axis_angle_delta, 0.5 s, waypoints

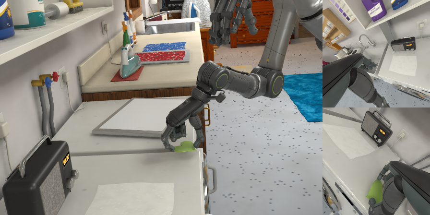R 651 -310 38, 0 0 -100, 87 -49 0, 39, tips 18 16 137, 18 94 136, 7 52 77, -12 49 69, -25 48 62. L 707 -49 423, 0 0 -100, -100 0 0, 114, tips 18 13 147, 25 -124 148, 5 -124 149, -15 -125 145, -33 -123 122. Camera 1425 541 563, -60 -74 -32, -75 65 -8

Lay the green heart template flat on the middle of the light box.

right position: 0.1 0.0 2.8; rotation: 0.10 0.98 0.15 0.2; gripper: 2.5; thumb: 0.0 1.0 -0.2; index: 0.1 -1.0 -0.2; middle: 0.1 0.1 -0.1; ring: -0.1 0.2 -0.2; little: 0.0 0.2 -0.2
left position: 0.0 0.0 0.0; rotation: -0.58 -0.81 -0.08 0.1
